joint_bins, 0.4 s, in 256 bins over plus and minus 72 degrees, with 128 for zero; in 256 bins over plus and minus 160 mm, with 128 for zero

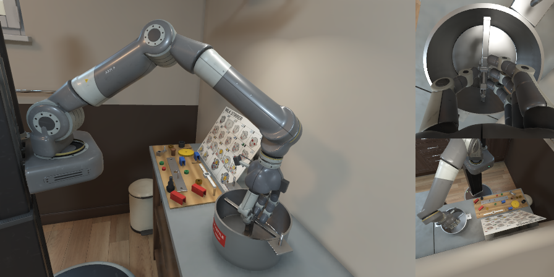R joints 29 48 -32 79 6 78 -99, 478 -462 97, -3 9 -100, 98 18 -1, 23, tips 0 -25 175, 30 13 178, 0 21 178, -30 13 178. Torso joints 778. Camera 24 -788 525, 58 73 -36, 80 -59 9

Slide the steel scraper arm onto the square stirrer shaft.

144 147 137 99 117 166 114 15 128 124 129 128 130 129 128 129 128 128 130 129 128
